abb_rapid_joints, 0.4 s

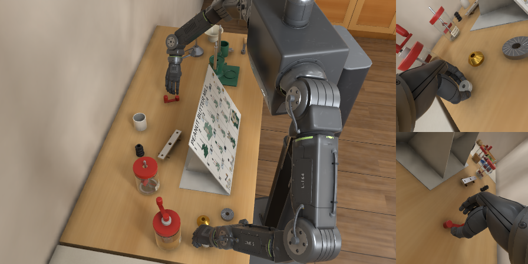R joints 4 65 -41 61 128 -57 -120, 311 -472 871, 0 0 -100, 28 96 0, 42, tips 13 12 104, 18 67 105, 3 67 105, -10 68 102, -23 69 92. L joints 16 59 -79 94 4 -9 40, 311 241 820, 0 0 -100, -70 72 0, 22, tips 12 -22 104, 18 -57 105, 4 -57 105, -10 -51 102, -23 -52 92. Torso joints 934. Base. Camera 435 767 1972, -12 -65 -75, -99 17 0
T_ROB_R: MoveAbsJ [3.6,65.2,-41.0,60.6,128.2,-56.9,-119.7], vmax, fine, tool0;
T_ROB_R: g_MoveTo 41.7;
T_ROB_R: Set_thumb [12.7,12.2,104.2];
T_ROB_R: Set_index [17.7,66.5,105.4];
T_ROB_R: Set_middle [3.4,66.5,105.2];
T_ROB_R: Set_ring [-10.1,67.7,102.0];
T_ROB_R: Set_little [-23.0,68.6,91.6];
T_ROB_L: MoveAbsJ [16.4,59.3,-79.0,94.1,4.4,-8.6,40.3], vmax, fine, tool0;
T_ROB_L: g_MoveTo 22.1;
T_ROB_L: Set_thumb [12.4,-22.3,103.9];
T_ROB_L: Set_index [18.0,-57.2,105.4];
T_ROB_L: Set_middle [3.6,-56.7,105.4];
T_ROB_L: Set_ring [-10.1,-50.9,102.1];
T_ROB_L: Set_little [-22.8,-52.4,92.1];
Set_torso [934.4];
Set_base [0.0,0.0,0.0];

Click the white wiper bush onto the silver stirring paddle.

T_ROB_R: g_MoveTo 41.9;
T_ROB_R: Set_thumb [12.8,12.1,104.2];
T_ROB_R: Set_index [17.7,65.7,105.4];
T_ROB_R: Set_middle [3.4,66.4,105.2];
T_ROB_R: Set_ring [-10.2,68.4,102.0];
T_ROB_R: Set_little [-23.0,69.3,91.6];
T_ROB_L: MoveAbsJ [18.4,63.5,-80.0,101.2,6.4,-12.0,40.4], vmax, fine, tool0;
T_ROB_L: g_MoveTo 7.0;
T_ROB_L: Set_thumb [15.5,-46.1,95.3];
T_ROB_L: Set_index [17.5,-41.0,100.3];
T_ROB_L: Set_middle [4.0,-48.5,102.7];
T_ROB_L: Set_little [-22.9,-52.3,92.2];
